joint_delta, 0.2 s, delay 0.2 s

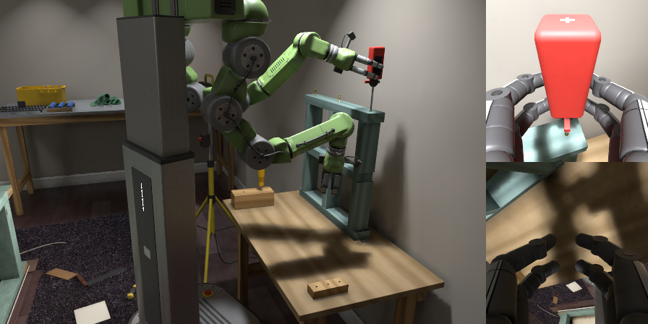R joints 20 -27 55 80 141 136 -109, 416 -267 227, 8 19 -98, -75 -64 -19, 20, tips 19 -19 147, 18 18 147, -18 18 146, -18 -18 146. L joints -50 19 57 59 145 78 -104, 568 -304 641, 75 -58 -33, -62 -79 -2, 35, tips 19 25 146, 18 -26 145, -18 -25 145, -18 26 146. Torso joints 688. Base. Camera -623 -1039 743, 60 73 -31, 77 -64 1

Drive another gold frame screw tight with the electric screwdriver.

R500497501503499501500500t500500500i500501500m500500500r500500500 L490518504486463522511485t499471487i500539482m500538483r500459479 B500500500
